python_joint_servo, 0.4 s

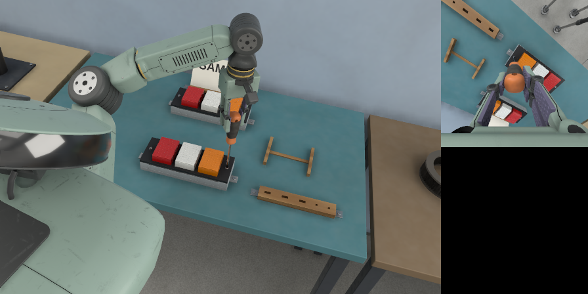R joints -39 112 65 91 66 112 71, 684 -94 221, 0 0 -100, -73 69 -1, 31. Torso joints 609. Base. Camera -64 -344 894, 67 25 -70, 43 -90 10
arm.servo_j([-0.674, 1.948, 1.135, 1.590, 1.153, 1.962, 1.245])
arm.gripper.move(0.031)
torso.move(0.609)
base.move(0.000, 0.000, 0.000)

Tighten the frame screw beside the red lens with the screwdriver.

arm.servo_j([-0.675, 1.960, 1.155, 1.586, 1.143, 1.951, 1.382])
arm.gripper.move(0.000)
torso.move(0.608)
